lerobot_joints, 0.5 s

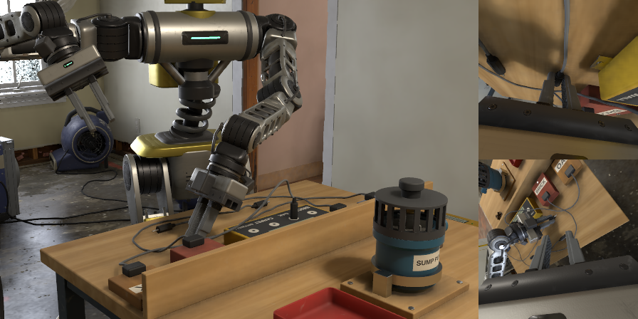R joints 77 82 -66 110 -81 67 -141, 458 -326 228, 44 36 -83, -9 -90 -43, 26. L joints 59 -19 -52 34 -127 61 -35, 542 -183 15, 15 -51 -85, 96 28 0, 13. Torso joints 417. Base. Camera 1541 -520 418, -89 38 -24, 39 92 0
{"right_j1.pos": 76.8, "right_j2.pos": 82.3, "right_j3.pos": -65.8, "right_j4.pos": 110.4, "right_j5.pos": -81.0, "right_j6.pos": 67.5, "right_j7.pos": -141.3, "right_grip.pos": 24, "left_j1.pos": 59.2, "left_j2.pos": -18.9, "left_j3.pos": -52.1, "left_j4.pos": 33.8, "left_j5.pos": -127.1, "left_j6.pos": 60.9, "left_j7.pos": -35.1, "left_grip.pos": 12, "t1.pos": 416.9, "forward.pos": 0.0, "left.pos": 0.0, "turn_left.pos": 0.0}

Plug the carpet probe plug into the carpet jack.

{"right_j1.pos": 76.8, "right_j2.pos": 82.3, "right_j3.pos": -65.8, "right_j4.pos": 110.5, "right_j5.pos": -80.9, "right_j6.pos": 67.5, "right_j7.pos": -141.3, "right_grip.pos": 24, "left_j1.pos": 59.8, "left_j2.pos": -18.6, "left_j3.pos": -53.0, "left_j4.pos": 35.5, "left_j5.pos": -127.7, "left_j6.pos": 62.3, "left_j7.pos": -34.5, "left_grip.pos": 0, "t1.pos": 416.8, "forward.pos": -0.1, "left.pos": 0.0, "turn_left.pos": 0.0}
